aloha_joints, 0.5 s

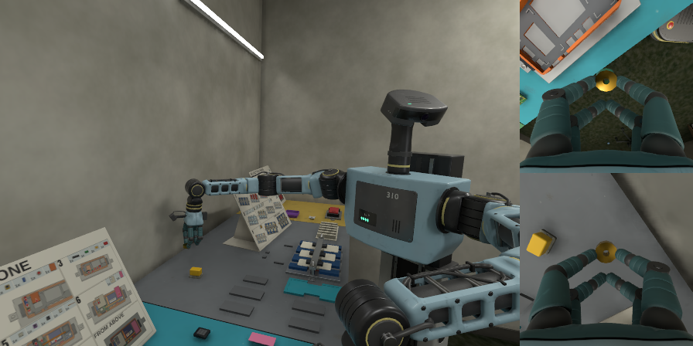R joints 70 67 -66 64 78 -88 88, 510 -548 79, 5 -6 -100, -6 -100 5, 22, tips 19 -19 130, 19 19 131, -19 6 126, -19 -7 127. L joints 96 43 -106 70 98 -81 29, 574 297 81, 0 0 -100, -100 -5 0, 23, tips 19 19 131, 19 -20 131, -19 -7 126, -19 6 127. Torso joints 643. Base. Camera 857 487 521, -53 -84 -15, -85 53 2
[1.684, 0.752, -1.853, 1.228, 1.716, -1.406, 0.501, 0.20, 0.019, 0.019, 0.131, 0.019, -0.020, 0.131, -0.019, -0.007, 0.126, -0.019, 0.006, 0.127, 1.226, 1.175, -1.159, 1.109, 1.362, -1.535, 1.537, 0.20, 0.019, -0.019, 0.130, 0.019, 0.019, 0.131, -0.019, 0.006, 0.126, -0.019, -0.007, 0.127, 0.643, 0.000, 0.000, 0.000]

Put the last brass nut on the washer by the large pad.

[1.719, 0.787, -1.853, 1.456, 1.699, -1.410, 0.041, 0.07, 0.019, 0.009, 0.127, 0.019, -0.002, 0.124, -0.019, -0.004, 0.125, -0.019, 0.003, 0.125, 1.204, 1.309, -1.190, 1.705, 1.441, -1.593, 1.978, 0.07, 0.019, -0.009, 0.127, 0.019, 0.002, 0.125, -0.019, 0.003, 0.125, -0.019, -0.004, 0.126, 0.643, 0.000, 0.000, 0.000]
